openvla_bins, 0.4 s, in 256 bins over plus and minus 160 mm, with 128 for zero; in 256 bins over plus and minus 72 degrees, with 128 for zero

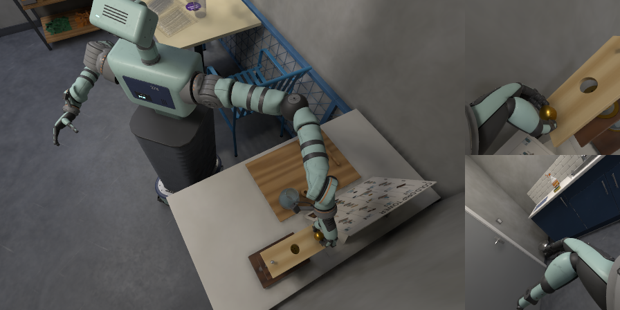R -705 -76 1064, 48 82 -31, -86 51 1, 81, tips 13 -10 103, 18 89 104, 3 90 105. L 276 254 795, -2 47 88, -51 -77 39, 26, tips 14 -20 104, 21 -59 105, 6 -59 105. Base. Camera 1115, 3 -48 -88

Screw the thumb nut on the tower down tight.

128 128 128 128 128 128 255 128 128 128 128 128 128 128 128 128 129 128 129 130 95 67 85 127 127 128 127 129 128 128 129 128 128 128 128
